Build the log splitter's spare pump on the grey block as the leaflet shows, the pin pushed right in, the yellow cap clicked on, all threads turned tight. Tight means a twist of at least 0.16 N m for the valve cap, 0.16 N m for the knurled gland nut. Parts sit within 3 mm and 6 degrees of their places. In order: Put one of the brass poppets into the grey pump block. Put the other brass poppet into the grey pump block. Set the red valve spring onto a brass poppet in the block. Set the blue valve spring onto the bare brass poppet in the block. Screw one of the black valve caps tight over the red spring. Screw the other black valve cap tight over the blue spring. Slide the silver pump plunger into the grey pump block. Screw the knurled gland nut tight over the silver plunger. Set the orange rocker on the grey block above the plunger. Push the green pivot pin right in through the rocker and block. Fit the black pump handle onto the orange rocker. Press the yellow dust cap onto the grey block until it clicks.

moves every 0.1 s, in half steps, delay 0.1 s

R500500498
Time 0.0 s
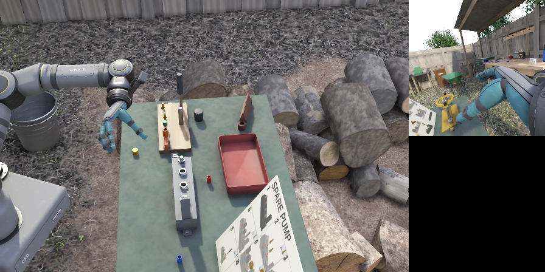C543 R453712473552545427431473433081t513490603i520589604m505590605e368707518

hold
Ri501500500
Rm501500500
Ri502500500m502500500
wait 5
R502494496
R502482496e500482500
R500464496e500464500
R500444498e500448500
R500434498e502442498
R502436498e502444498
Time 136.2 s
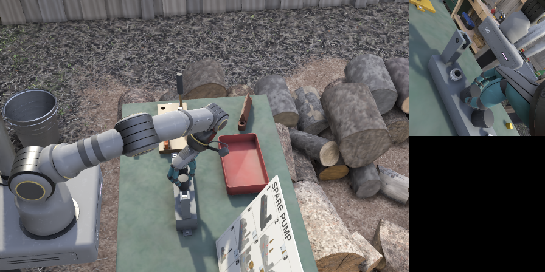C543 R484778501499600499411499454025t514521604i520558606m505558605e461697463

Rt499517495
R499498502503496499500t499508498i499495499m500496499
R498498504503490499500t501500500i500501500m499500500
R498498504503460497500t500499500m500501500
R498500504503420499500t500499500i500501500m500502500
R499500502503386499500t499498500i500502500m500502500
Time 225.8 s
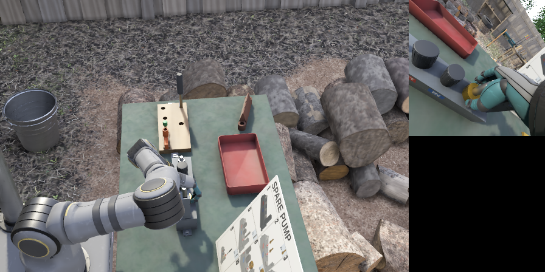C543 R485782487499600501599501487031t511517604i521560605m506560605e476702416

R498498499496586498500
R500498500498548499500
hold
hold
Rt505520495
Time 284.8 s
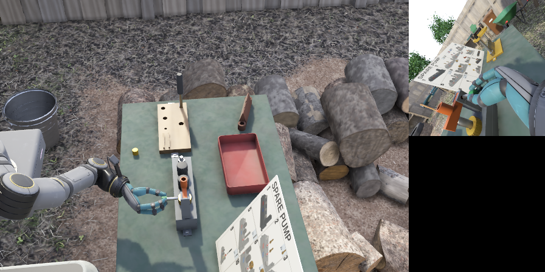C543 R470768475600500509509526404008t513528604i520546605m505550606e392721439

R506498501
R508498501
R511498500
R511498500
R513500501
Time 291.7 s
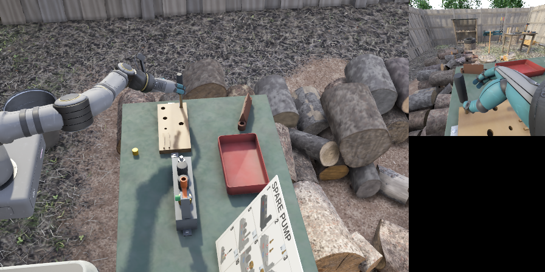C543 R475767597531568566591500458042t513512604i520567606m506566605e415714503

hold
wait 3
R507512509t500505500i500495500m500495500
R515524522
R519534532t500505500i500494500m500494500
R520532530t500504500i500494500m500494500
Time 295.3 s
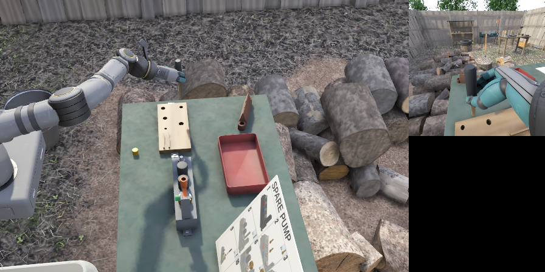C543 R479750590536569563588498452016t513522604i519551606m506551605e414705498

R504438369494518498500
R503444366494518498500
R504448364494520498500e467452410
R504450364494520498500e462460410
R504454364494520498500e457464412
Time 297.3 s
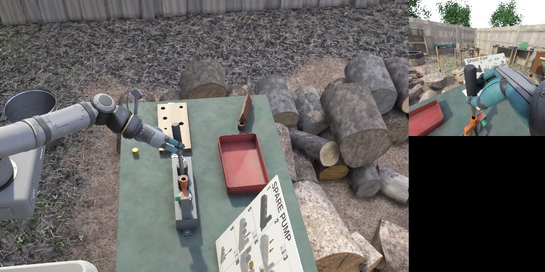C543 R482730487564571530556483419016t513522604i519551606m506551605e380686441

hold
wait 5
R503500499
R503502497501500498500
R503504497
R501508498
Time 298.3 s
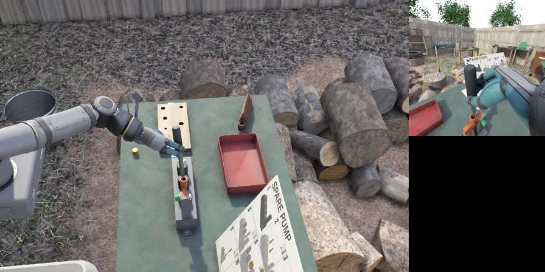C543 R482731487564571529556483419016t513522604i519551606m506551605e380687441

R501512498501500498500
R500514500
R500512500
hold
R500504500
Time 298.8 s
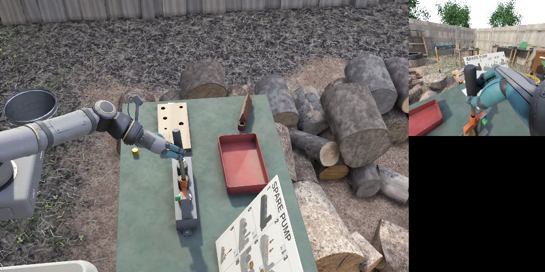C543 R482734487565570530556482419016t513522604i519551606m506551605e381688440

R500504500
R500504500
R500504500
hold
R500502500
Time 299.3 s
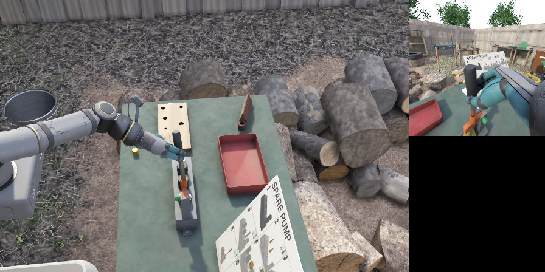C543 R482735487565570530556482419016t513522604i519551606m506551605e381688440

R503502499503500503500
R504500495507500505500
R506500492510500507500t500517495m499493497
R507500488514500508500
R510502487513498510500
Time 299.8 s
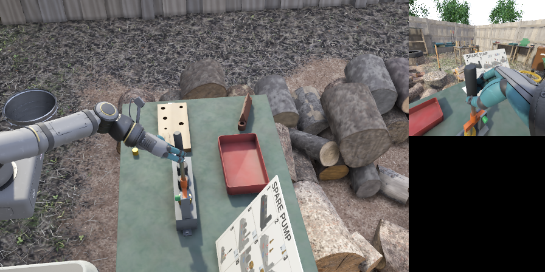C543 R483735486563570532556487418016t513523604i519551606m505551605e381688440

R510504487513500510500
R507506488512500507500
R507506490512500507500
R506508492e499514491
R502510494
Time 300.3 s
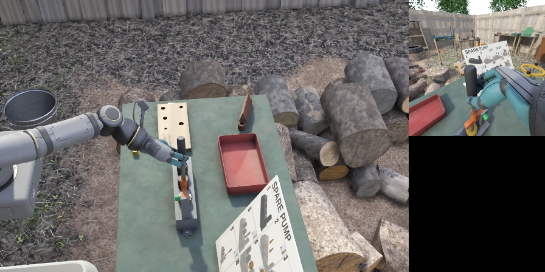C543 R484736484559571538557497418016t512523604i519551606m505551605e380690439

R501512498502500501500
R500514500
R500514500
R501514498
R501514498
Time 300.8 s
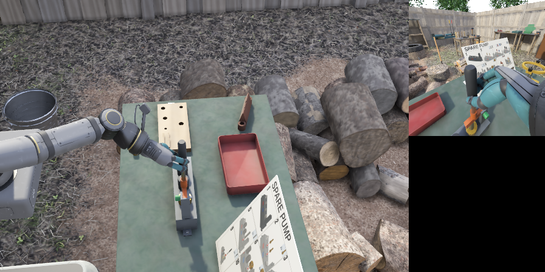C543 R485739483558571540557499418016t512523604i519551606m505551605e380692438

R500512500
R500510500
hold
hold
hold
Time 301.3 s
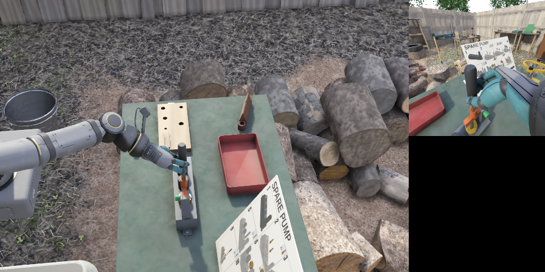C543 R485741483558571540557499418016t512523604i519551606m505551605e381693437

hold
Rt501509498i500495499m500496499
R501502498t500501500i500499500m500499500
Rt500499500i500501500m500501500
Rt499499500i499502500m500502500
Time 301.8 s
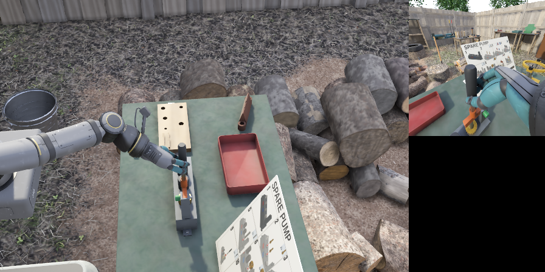C543 R484742483558571540557499418018t513521605i520551606m505551606e381693437

Rt499499500i499502500m500502500
R500500500t500498500i500503500m500503500
Rt500493499i500510499m500509499
Rt500494500
Rt500497500i501507500m500507500
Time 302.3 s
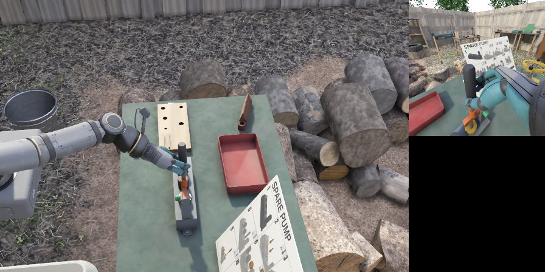C543 R484742483558571540557499418029t512517604i519558606m505558605e381693437

hold
Rt501501500
hold
R492496494
R477490483
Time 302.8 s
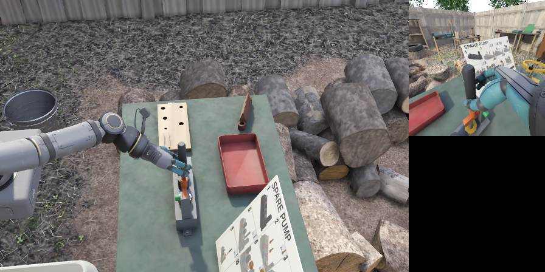C543 R484742483558571540557499418035t513516604i520563606m505563605e381693437

R462484477
R449482478500498500500e443488480
R442492499500490496500e442498477
R437512536498474488500e450516474
R436530573496458483500e464534472
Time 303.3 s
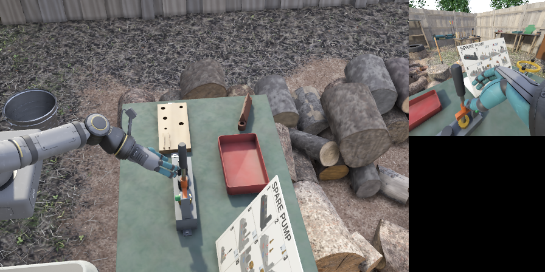C543 R475739480558570541559498420035t513516604i520563606m505563605e372691434

R439542598495444481500e477550473
R443550608495434481500
R447554614493430486500m501500500
R451556614489428491500
R453556615482430497500
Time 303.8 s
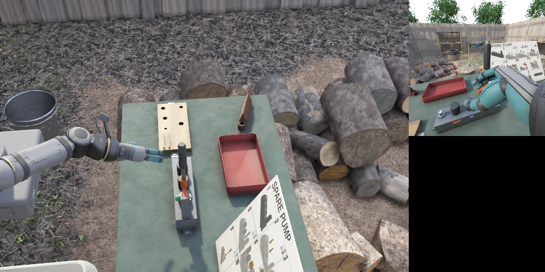C543 R463749501545566560586487451035t513516604i520563606m505563605e368700429

R456556614475432502500e557484524
R459556611469436506500
R463556606462440508500
R466558601456444507500
R468558595452448506500
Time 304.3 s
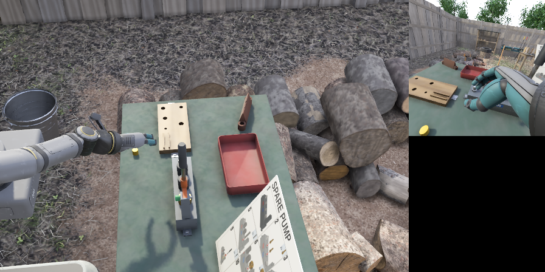C543 R453761525514579559599484498035t513516604i520563606m506563605e380696435

R468558591449450502500
R469558587446452499500
R472558581443454495500e559440656
R474562576444456493500e549458656
R477570569445458492500e544482647
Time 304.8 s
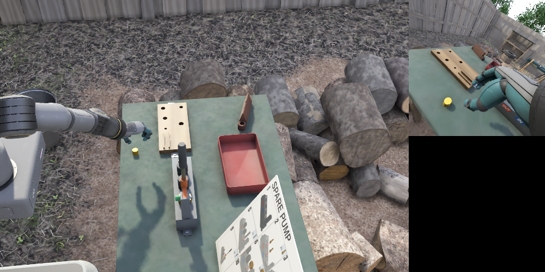C543 R446775542498596527592492538035t513516604i520563606m506563605e397681461

R480574557454464491500e539506623
R486572538468474493500
R491558520482484497500
R495534507
hold
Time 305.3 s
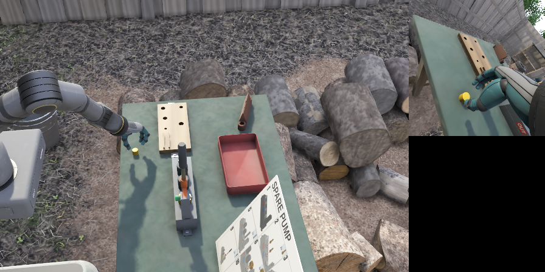C543 R443788550500600501583500556035t513516604i520563606m506563605e405682484

R498504499
hold
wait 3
R499510497t500505500i500493500m500495500
R499518497
R498526495t500505500i500493500m500494500
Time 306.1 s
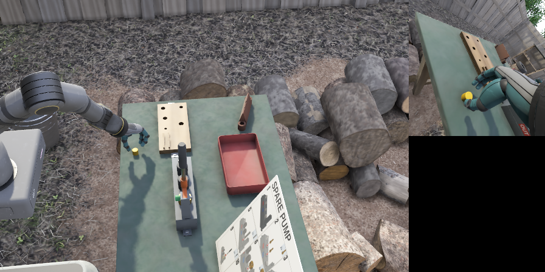C543 R442790551500600500582500558033t513517604i520562606m506562605e406684485

R498524495t500504500i500493500m500494500
Rt500504500i500493500m500494500
R499508497t500504500i500493499m500494500
Rt500504500i500492499m500494500
Rt500499500i500497500m500494500
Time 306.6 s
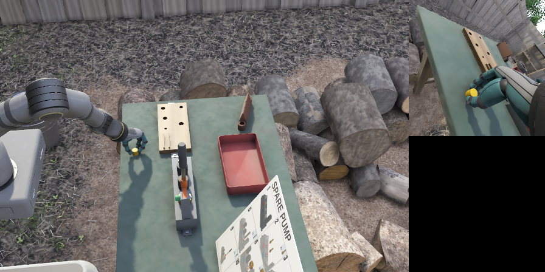C543 R442794550500600500582500557016t513523605i520551606m506553606e408688484

Rt500504499i499498499m499498499
Rt501510497i499497498m499498498
Rt501514496i499496498m499498497
Rt501512497m500496498
Ri498494498m500495498
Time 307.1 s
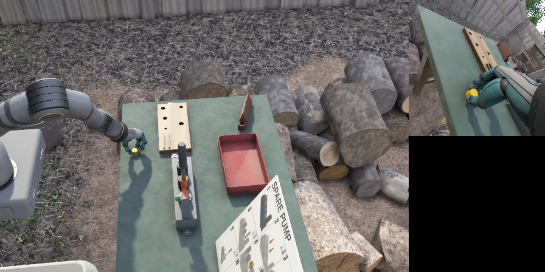C543 R442795550500600500582500557013t513524604i521548605m505551605e408688484

Rm500494498
hold
hold
R507478494500506500500t500511497
R517456490500514500500t500512497
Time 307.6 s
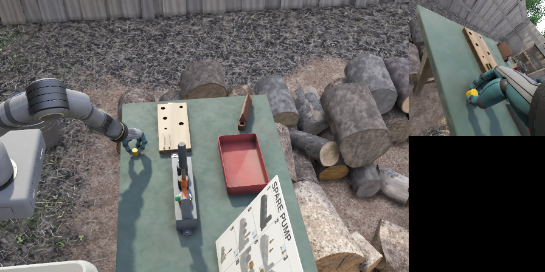C543 R442795550500600500582500557012t513525604i520548605m505550605e408688484

R537438481501532498500e469450511
R555432469500548500500e468450514
R571434461500560500500e471458516
R581438454498566499500e478468517
R586444452498568499500
